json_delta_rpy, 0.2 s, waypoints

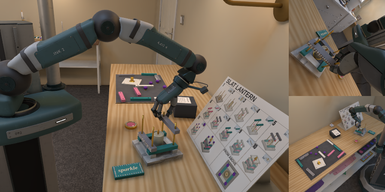R 305 455 125, -16 5 -99, -26 -97 0, 17, tips 16 30 124, 22 61 125, 5 61 125. Base. Camera 839 -145 545, -68 62 -39, 66 75 5

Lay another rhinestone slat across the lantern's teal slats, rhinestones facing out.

{"arm": {"position": {"x": 0.2, "y": -0.7, "z": -10.2}, "grip": 0.02, "thumb": {"thumb_x": 2.0, "thumb_y": 19.0, "thumb_z": -6.0}, "index": {"index_x": -0.9, "index_y": -11.1, "index_z": -4.0}, "middle": {"middle_x": 0.1, "middle_y": -6.7, "middle_z": -2.7}}, "base": {"forward": 0.1, "left": 0.0, "turn_left": 0.0}}
